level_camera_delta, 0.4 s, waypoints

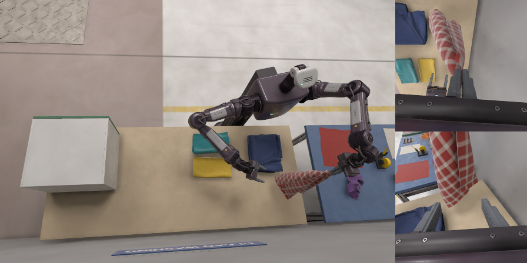R 567 1471 243, 86 47 -22, -24 -1 -97, 71. L 829 1169 214, -20 95 -24, 3 -23 -97, 2. Base. Camera 2686, 10 94 33, 99 -10 0

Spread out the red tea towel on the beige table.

R521553517498529493492 L501492500500500500498 B500500500
